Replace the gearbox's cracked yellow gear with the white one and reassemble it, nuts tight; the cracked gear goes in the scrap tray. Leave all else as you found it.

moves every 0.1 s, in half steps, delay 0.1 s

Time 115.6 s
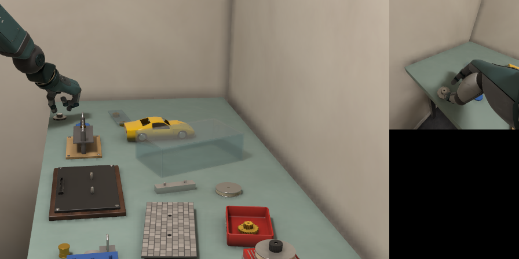C518 R410615635474586543587502549014t515526624i516568625m507543574e369517533

R487526519500496500500
R489526518
R494514511
R497506505
R498502500500500500500
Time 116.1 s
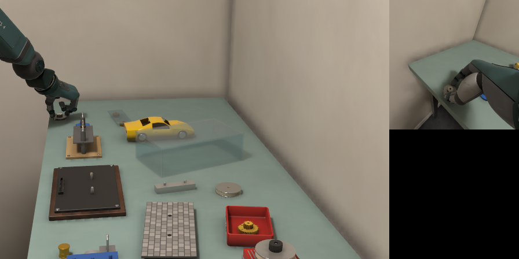C518 R408620639473586542586502551014t515526624i516568625m507543574e370520537

hold
hold
Rt500505500i500496500
hold
Rt500505500i500496500
Rt500505500i500496500
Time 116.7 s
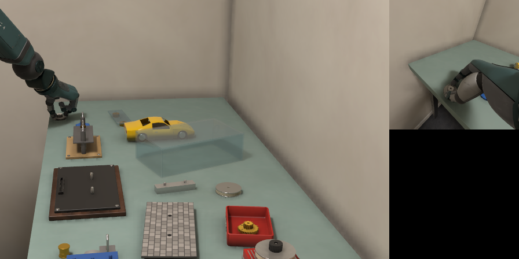C518 R408620639473586542586502551009t515530624i516565625m507543574e370520537

Rt500504500i500496500
Rt500505500i500495500
Rt500502499i500498499
Rt501506498i501494498m500500498
Rt501508497i501492497m500500497
hold
Rm500500497
Rm500500497
